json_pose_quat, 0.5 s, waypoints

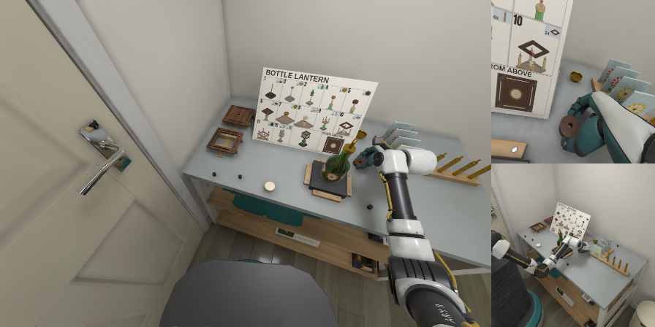R 597 -439 737, 18 29 -94, 87 -50 1, 41, tips 15 18 125, 24 73 126, 6 75 125, -10 40 66, -21 39 59. Base. Head 4 46. Camera 137 1 1320, 59 5 -81, 7 -100 -1
{"arm": {"position": [0.597, -0.439, 0.737], "rotation": [0.081, -0.853, -0.494, -0.151], "gripper": 0.041, "thumb": [0.015, 0.018, 0.125], "index": [0.024, 0.073, 0.126], "middle": [0.006, 0.075, 0.125], "ring": [-0.010, 0.040, 0.066], "little": [-0.021, 0.039, 0.059]}, "base": [0.000, 0.000, 0.000], "head": [0.067, 0.802]}

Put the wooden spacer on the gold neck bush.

{"arm": {"position": [0.595, -0.437, 0.750], "rotation": [0.086, -0.853, -0.493, -0.148], "gripper": 0.022, "thumb": [0.017, 0.042, 0.119], "index": [0.023, 0.058, 0.123], "middle": [0.006, 0.065, 0.123], "ring": [-0.010, 0.040, 0.062], "little": [-0.020, 0.040, 0.055]}}
